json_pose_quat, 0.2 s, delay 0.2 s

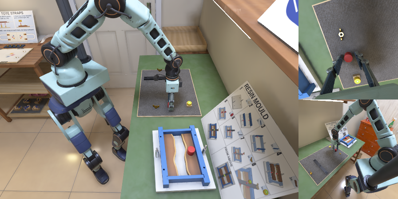R 409 320 40, 1 0 -100, -64 76 0, 50. Base. Camera 765 -234 709, -49 52 -70, 76 65 -4
{"arm": {"position": [0.409, 0.320, 0.040], "rotation": [0.004, -0.343, 0.939, -0.001], "gripper": 0.050}, "base": [0.000, 0.000, 0.000]}

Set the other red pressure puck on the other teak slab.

{"arm": {"position": [0.409, 0.320, 0.039], "rotation": [0.005, -0.343, 0.939, -0.001], "gripper": 0.019}}
